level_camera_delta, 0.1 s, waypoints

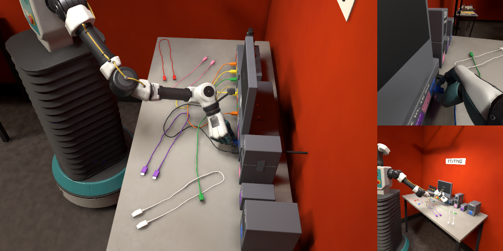R 176 1050 890, 58 82 -4, -11 3 -99, 8, tips 16 32 124, 17 64 127, 7 45 62, -10 43 56, -22 42 51. Base. Camera 1089, 0 73 68, 100 0 0

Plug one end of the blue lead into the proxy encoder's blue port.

R492500504498496502514t500491500i498508499m499499506r500500503l500499502 B500500500
